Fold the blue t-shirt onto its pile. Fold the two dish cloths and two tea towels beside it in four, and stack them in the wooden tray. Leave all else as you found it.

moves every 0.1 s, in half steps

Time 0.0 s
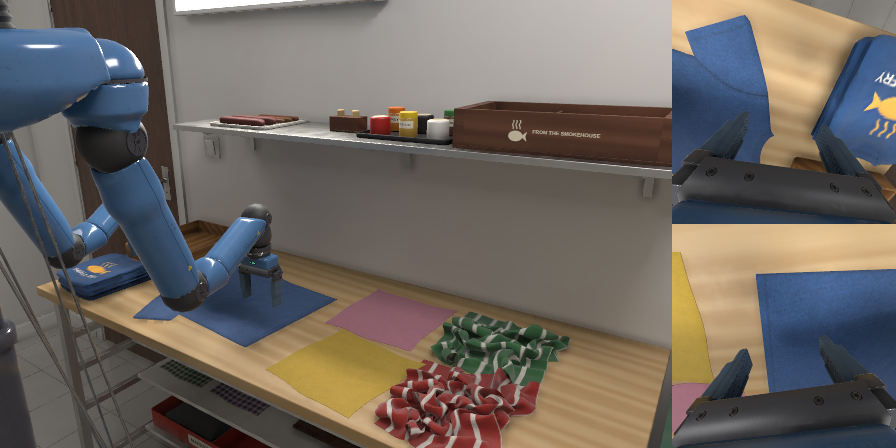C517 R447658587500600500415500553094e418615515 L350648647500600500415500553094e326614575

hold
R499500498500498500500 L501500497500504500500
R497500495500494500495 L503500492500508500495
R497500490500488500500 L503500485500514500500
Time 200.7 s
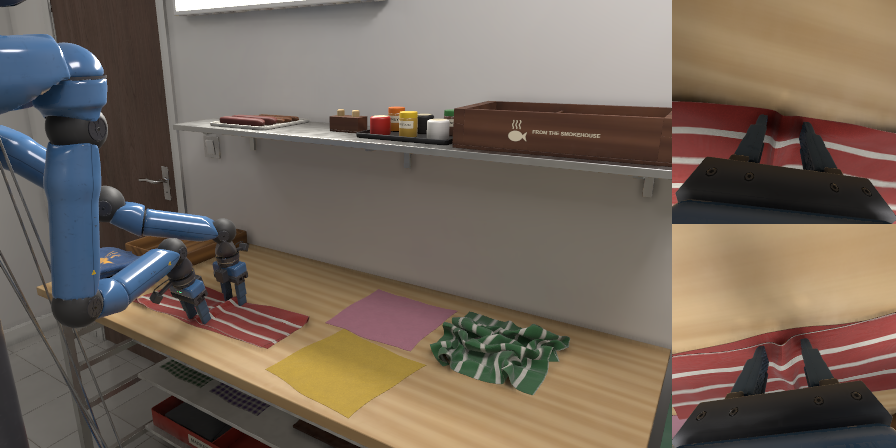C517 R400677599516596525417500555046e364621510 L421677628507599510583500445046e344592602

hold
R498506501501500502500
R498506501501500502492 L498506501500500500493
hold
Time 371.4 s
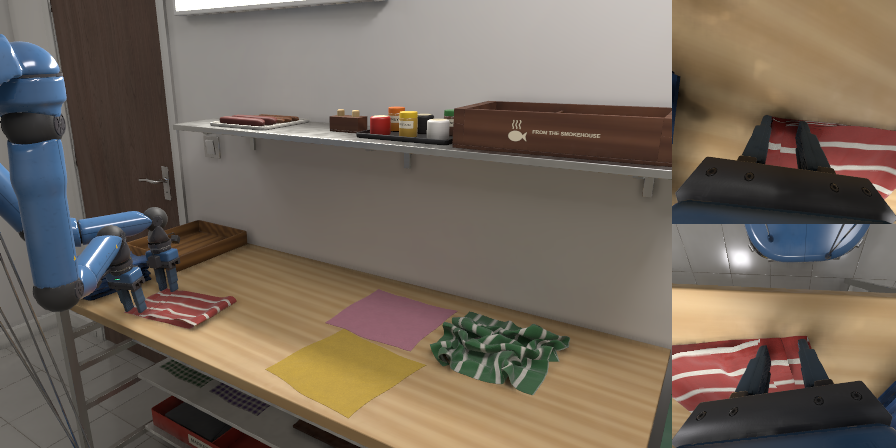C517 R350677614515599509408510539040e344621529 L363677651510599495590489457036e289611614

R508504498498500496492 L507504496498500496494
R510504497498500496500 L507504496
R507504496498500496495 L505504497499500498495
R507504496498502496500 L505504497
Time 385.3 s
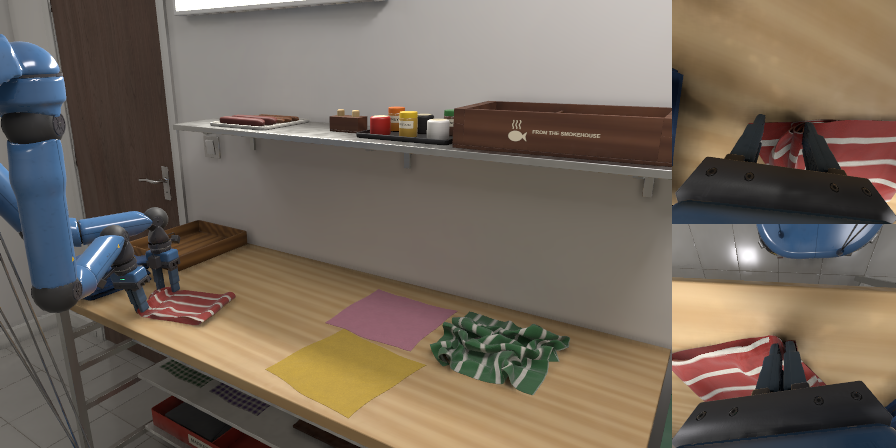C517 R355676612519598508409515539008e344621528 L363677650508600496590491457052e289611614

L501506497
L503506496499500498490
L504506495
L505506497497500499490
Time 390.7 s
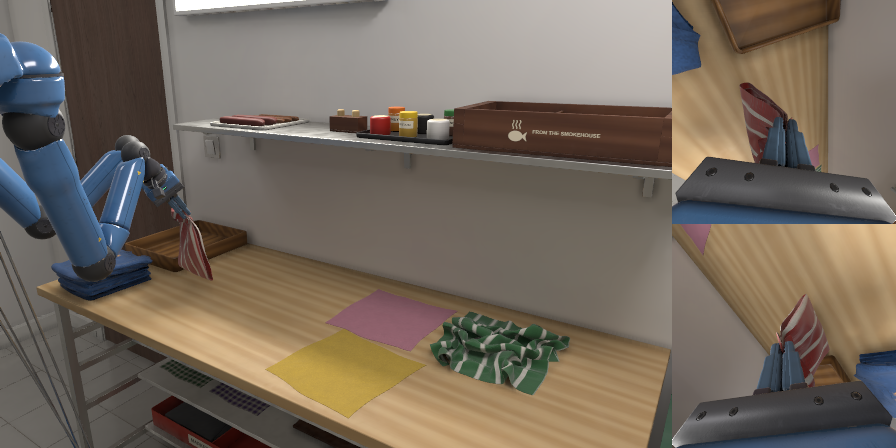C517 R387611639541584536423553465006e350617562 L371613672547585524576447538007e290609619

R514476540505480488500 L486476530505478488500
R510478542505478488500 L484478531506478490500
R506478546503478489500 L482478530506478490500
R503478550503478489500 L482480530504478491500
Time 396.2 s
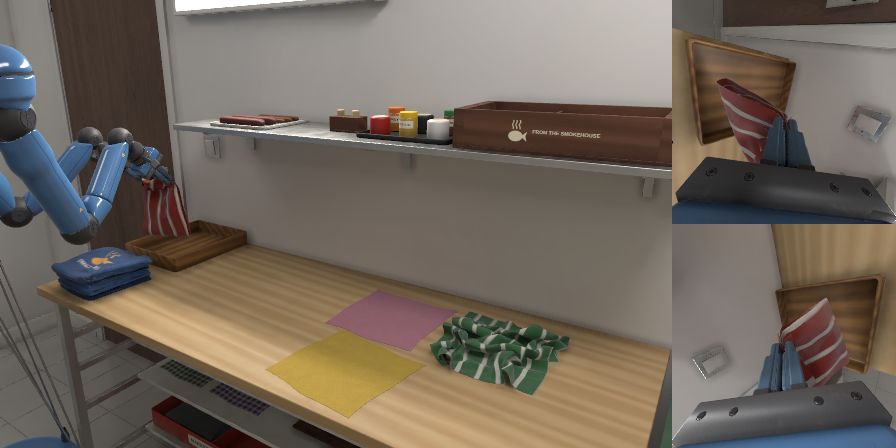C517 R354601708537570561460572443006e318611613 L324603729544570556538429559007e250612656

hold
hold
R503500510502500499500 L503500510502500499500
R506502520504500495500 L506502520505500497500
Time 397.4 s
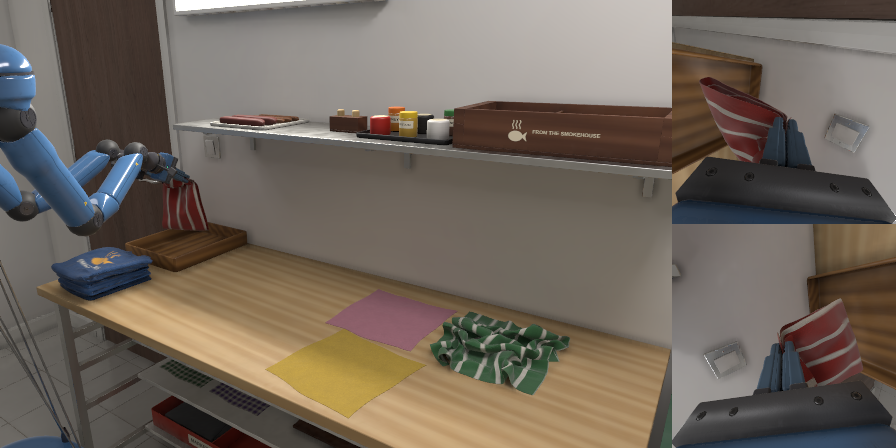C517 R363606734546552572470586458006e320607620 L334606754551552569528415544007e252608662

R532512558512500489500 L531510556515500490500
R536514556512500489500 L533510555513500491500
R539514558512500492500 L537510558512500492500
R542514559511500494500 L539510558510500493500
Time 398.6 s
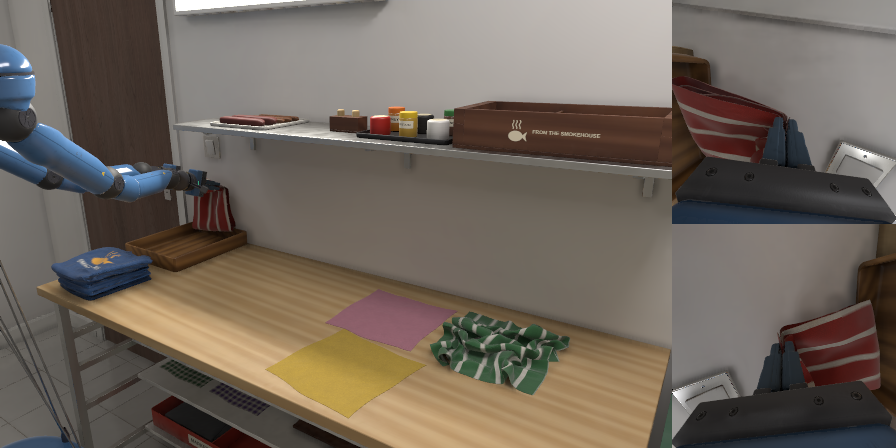C517 R383619763553532578481595474006e329586641 L354618784557532576518405527007e266588681

R496516497 L499516498
R494516492498500501500 L493514490498500501500
R492520484496498502500 L489518483498498501500
R489524479496496502500 L486524478496498502500
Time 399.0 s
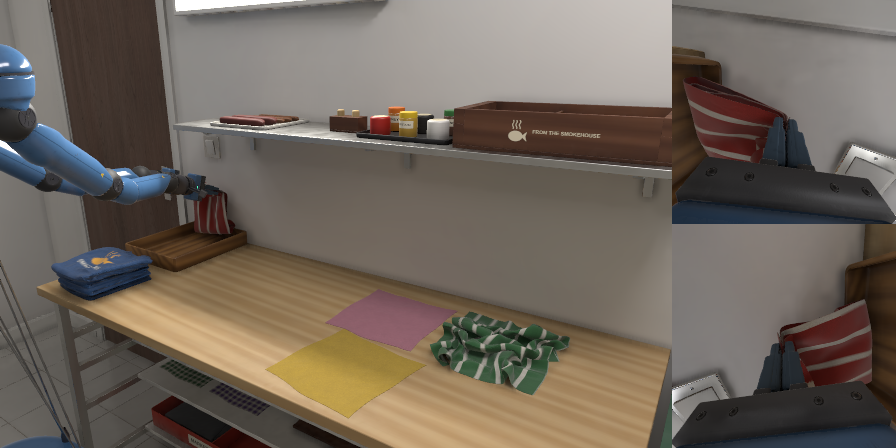C517 R381624761553533578480594473006e329587640 L353622782557533575518406528007e265589680

R484530474496496505500 L482530473495498503500
R480536470494498505500 L479536468496496505500
R477540469493498504500 L476540467494498505500
R476538467491498505500 L475540465490500507500
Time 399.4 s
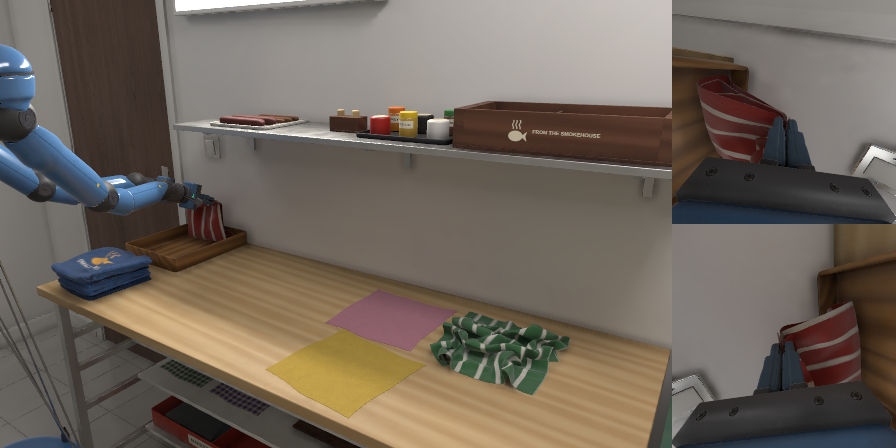C517 R377633754550540577477592467006e326595634 L348631775554540574522408534007e261596675

R478536466490500507500 L475540465490500507500
R478536466490500507500 L477538465489500506500
R478536466490500507500 L478538466489500506500
R478538466489500506500 L476538467490500507500
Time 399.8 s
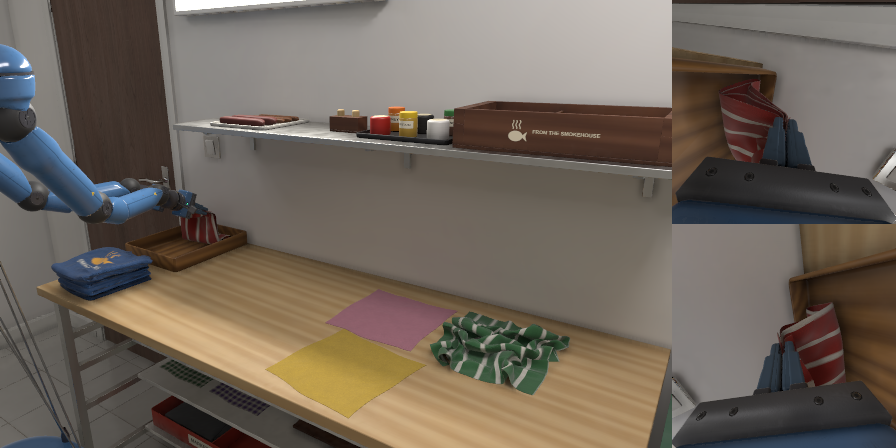C517 R372641747547548573472587460006e324601628 L342640767552549571526413541007e257602669

R478538466491500505500 L475540465492500506500
R476536467494500505500 L475540465493500504500
R475536465494500505500 L476538467493500504500
R476534467493500504500 L477536469494500505500
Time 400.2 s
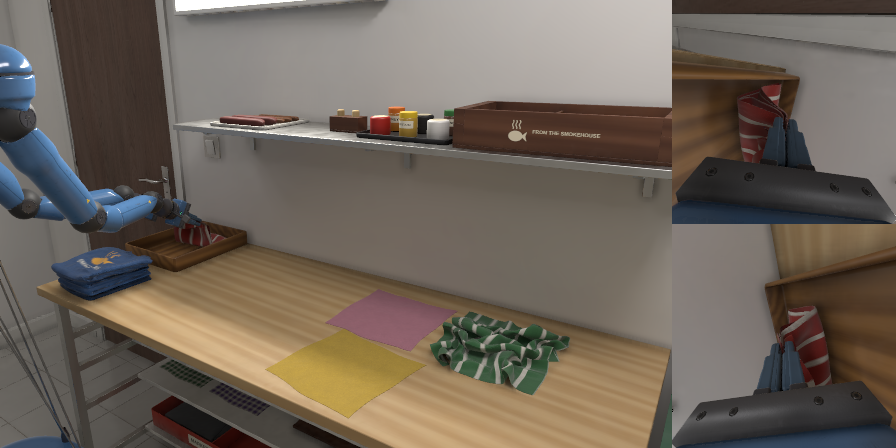C517 R367650739545554571469584455006e321606622 L337649760550554568530416546007e252607664

R481530472493500504500 L480534470494500505500
R485524476495500503500 L483526475495500503500
R488520481496500502500 L486520482495500503500
R492514488496500502500 L492514488
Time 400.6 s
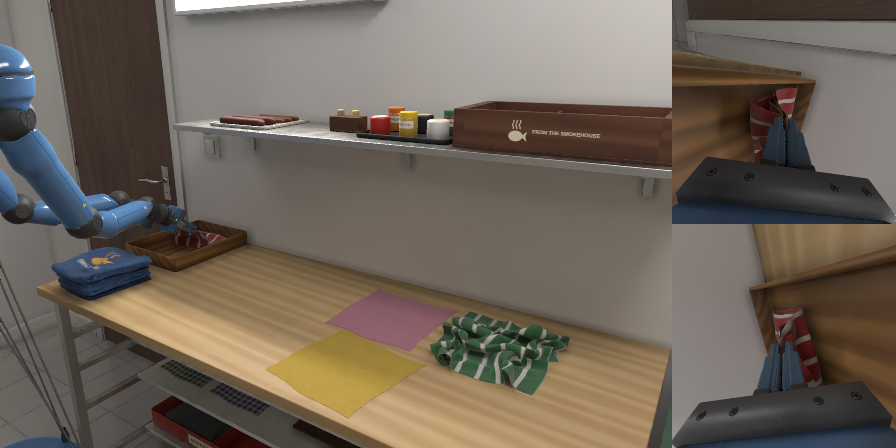C517 R363655735544558568467582452006e320609617 L333655755548558565532419549007e249610661

R496506493 L496506493
L499502498
hold
hold
hold
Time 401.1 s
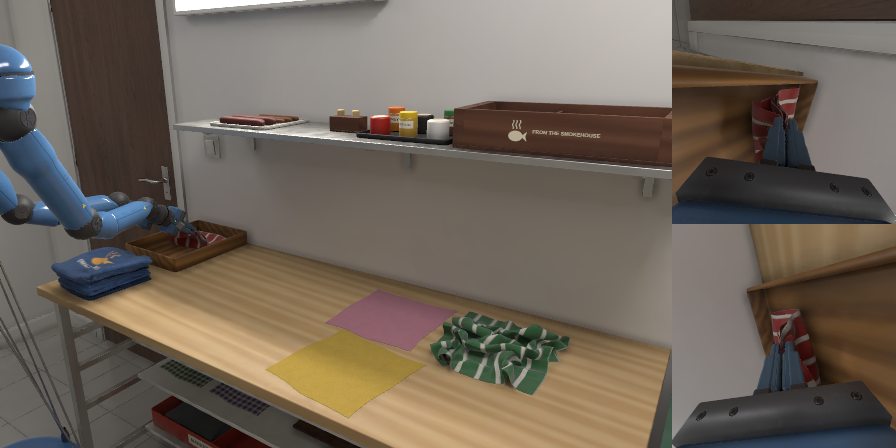C517 R363655734544558568467581452006e319609617 L333655754548558565532419549007e249611660

R498504496498500501500 L498502496496500502500
R495508494496500505500 L495506491496500505500
R494512488492500506500 L494510488492500506500
R492514484490500507500 L491516482490500507500
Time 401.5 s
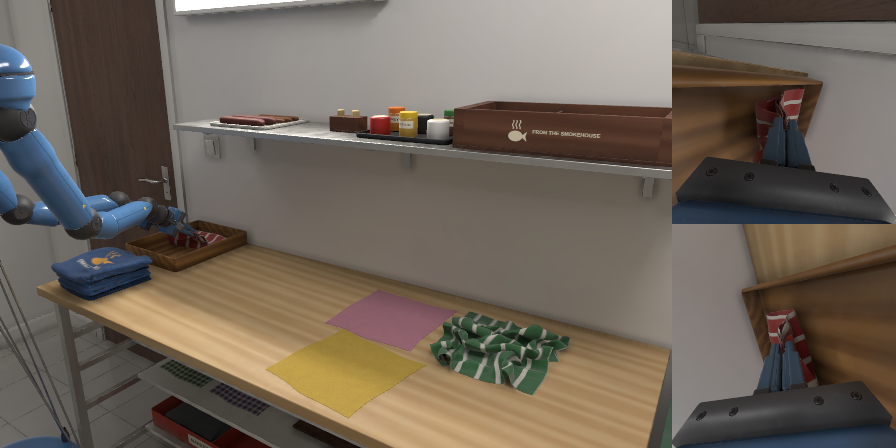C517 R362657733543561567465579450006e319609617 L333657753547561564534421551007e248611660

R489520479487500509500 L487520480487500509500
R487524475485500510500 L485524476485500510500
R486526473485500510500 L486526473485500510500
R486526473483500511500 L485528472483500511500
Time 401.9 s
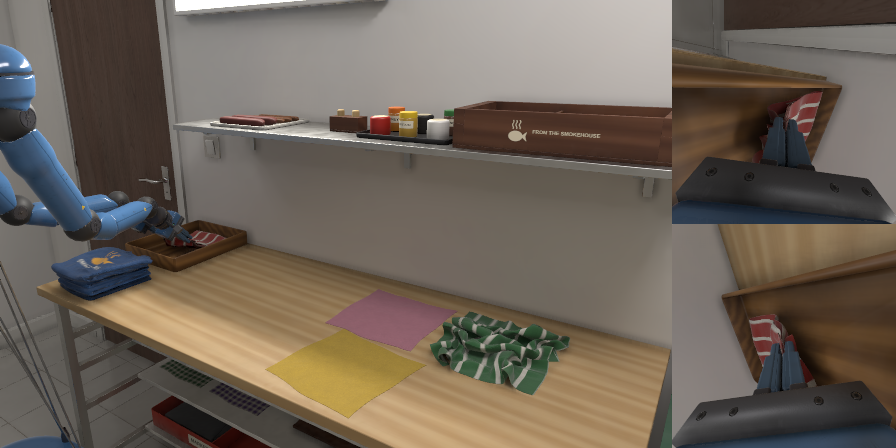C517 R359662727538571559459570442006e319610615 L329662748542571556540430559007e248611659

R485526472483500511500 L486526473483500511500
R484526474483500511500 L484526474483502511500
R485524476485500510500 L485522476485502510500
R490518480488500508500 L488518481488500508500
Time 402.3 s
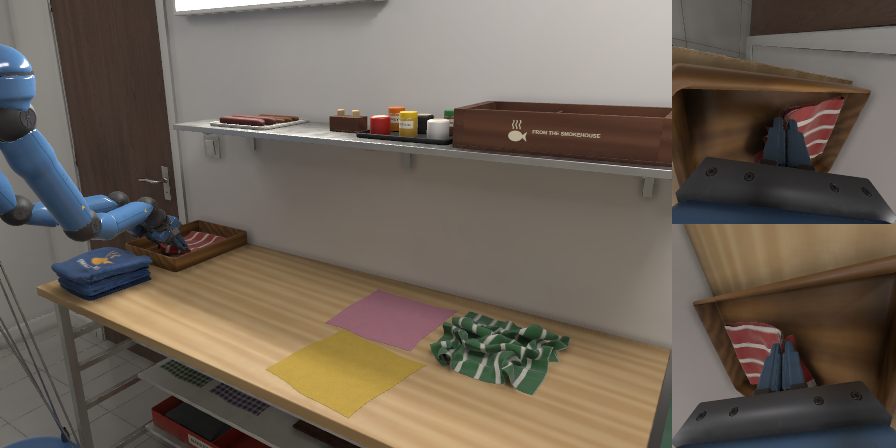C517 R356668722532581550454559434006e319610615 L326668742536581547545441567007e248611659

R492514484491500505500 L493514486492500506500
R494510489493500504500 L494510489494500505500
R497506495 L497504495
hold
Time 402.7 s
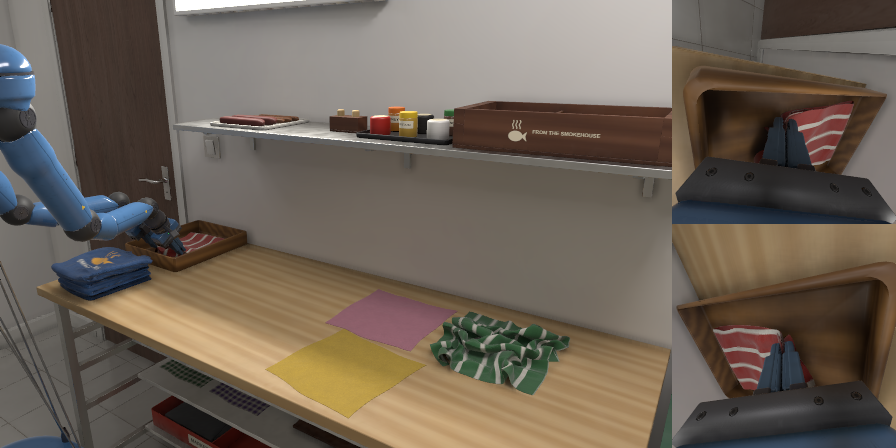C517 R355670719529584546452554431006e319610615 L325670740533584543547446569007e249611659

hold
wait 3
R499498498
hold
hold
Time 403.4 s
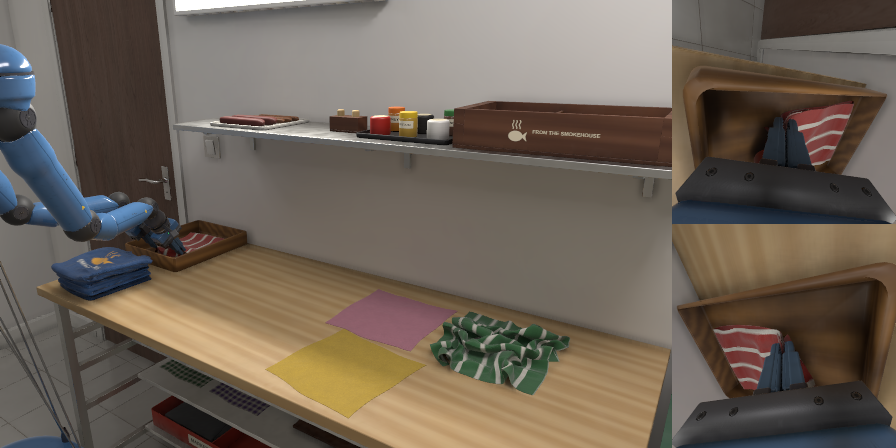C517 R355670719529584546452554431006e319610615 L325670740533584543547446569007e249611659

hold
R502506499496500502500 L499506498496500502500
R502512499493500504500 L499512498494500505500
R500514500492500502500 L500514500495500507500
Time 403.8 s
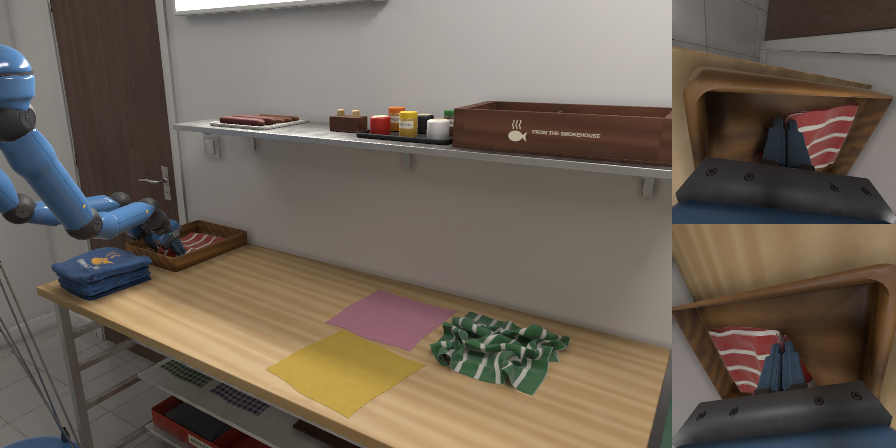C517 R355671719528585544452552430006e320609617 L325672740531586541548448571007e250610660

R500514500490500503500 L500514500495498507500
R499516498490500503500 L499516498495498507500
R499516498490500503500 L500514500495500507500
L500512500496500505500
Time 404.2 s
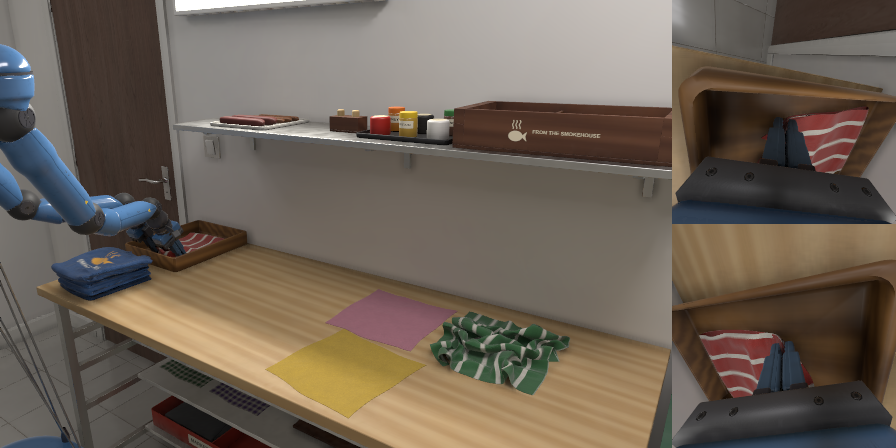C517 R355674719527588538451547427007e321607620 L325674739526589538550454573007e253608663

hold
hold
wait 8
R500506500498500501506 L501502502498500501505
R500504500498500501513 L500502500498500501512
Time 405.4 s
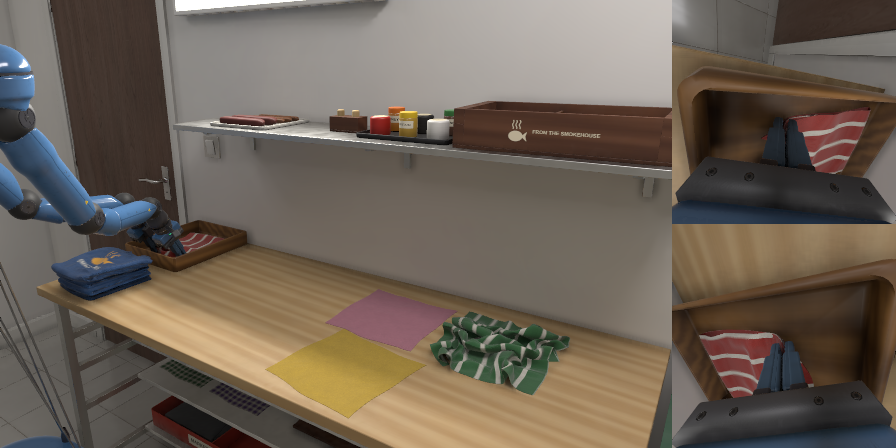C517 R355674719527588538451547427006e321607621 L325675739526589538550454573007e253607663

R498504496 L497500499
R496504493498500501520 L495500496500500500519
R494502489 L494498492
R493496490500500500512 L492498488500500500509
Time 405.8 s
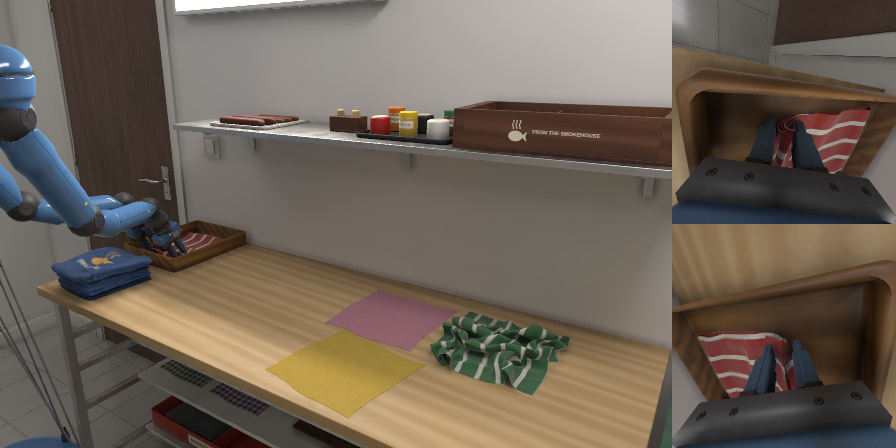C517 R354674718527589538450546426033e320608619 L324674738526589538550454573032e252609662

R493494490 L493498490
R494494492500500500507 L493498490500500500507
R494496492 L494498489
R493498490500500500506 L493498490500500500506
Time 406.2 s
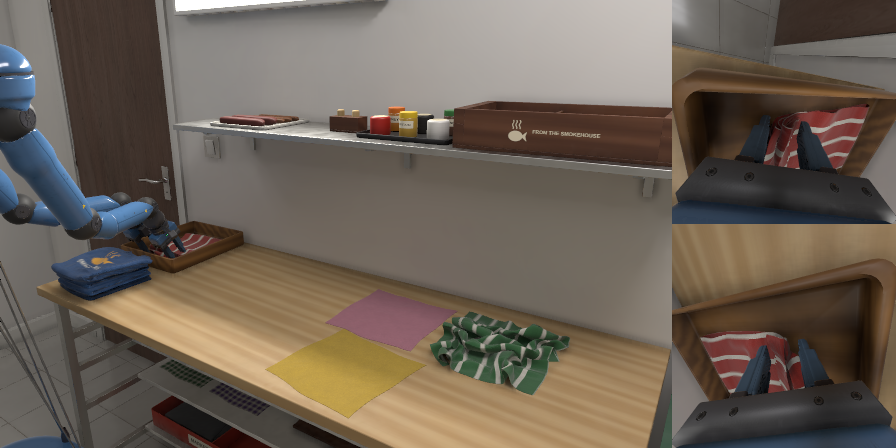C517 R353673716527589538450546426046e319609617 L323673736526589538550454573045e250610660

R493496490 L493498490
R494496492 L493498490500500500503
R495498491 L495498491
R496498493 L496498493
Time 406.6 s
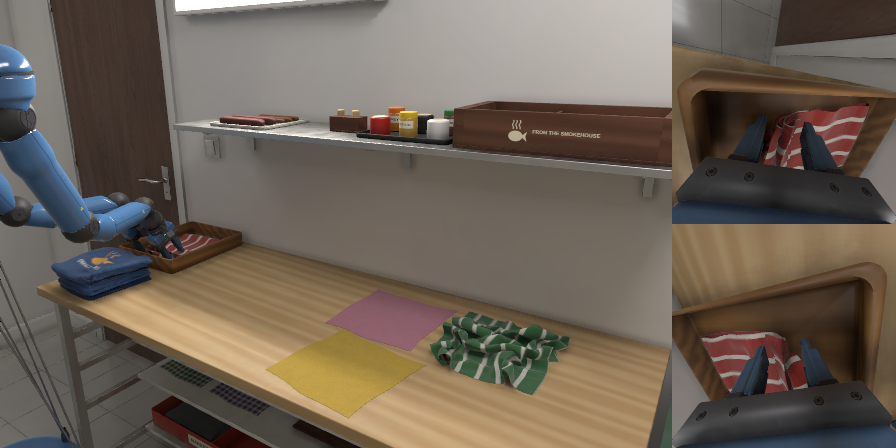C517 R351672714527589538451546426046e318611614 L321673734526589538550454573048e248612658

R496492497 L498492496
R498484501500500500503 L500482500
R501472502 L501472502
R502464504 L502464504
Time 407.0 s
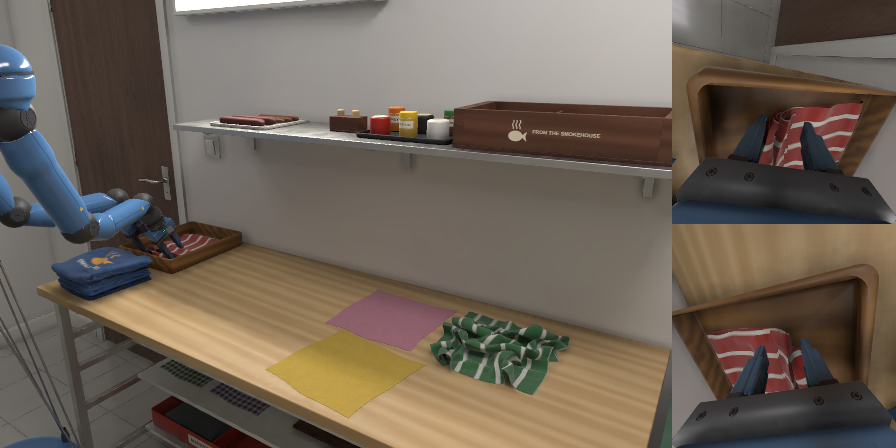C517 R351669714527589538451546426046e318611614 L321669734526589538550454573048e247612657

R503464505 L504464507
R505468506 L504468507
R505480504 L503480505
R501494502
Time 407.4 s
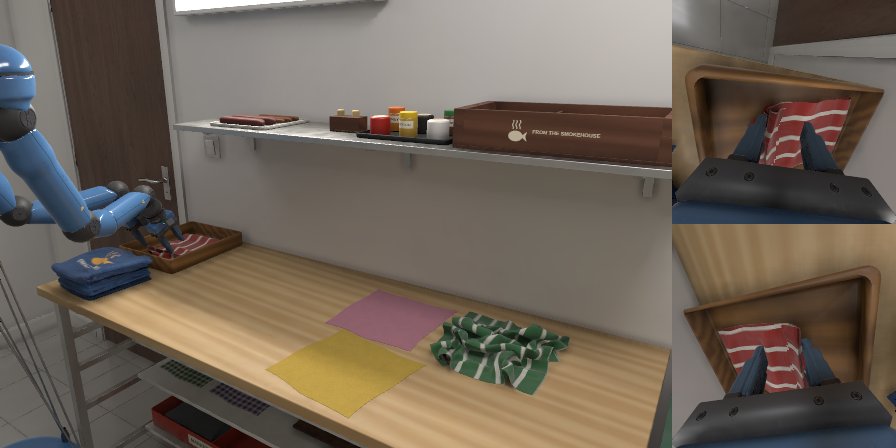C517 R352662715527589538451546426049e319610615 L322663735526589538550454573048e248611658

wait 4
R499500498500500500460 L499500498500500500460
R500500500500500500460 L500500500500500500460
R500498500500500500460 L500498500500500500460
R500498500 L500498500
